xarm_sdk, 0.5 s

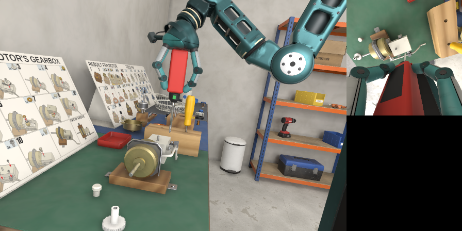R 443 -34 1036, 0 4 -100, -83 -56 -2, 39, tips 0 -29 151, 21 12 150, -27 16 152. Camera 408 562 1077, 5 -98 -20, -99 -7 13
arm.set_servo_cartesian([442.8, -34.3, 1035.9, -178.7, 1.9, -55.7])
arm.set_gripper_position(226)
arm.move_thumb(0.0, -28.6, 151.4)
arm.move_index(20.8, 12.0, 150.5)
arm.move_middle(-27.1, 15.6, 151.7)

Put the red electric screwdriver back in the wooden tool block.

arm.set_servo_cartesian([466.9, -145.9, 1030.4, -179.0, 1.9, -60.7])
arm.set_gripper_position(141)
arm.move_thumb(0.0, 0.4, 136.8)
arm.move_index(-9.8, -5.8, 130.0)
arm.move_middle(8.8, -3.3, 131.0)
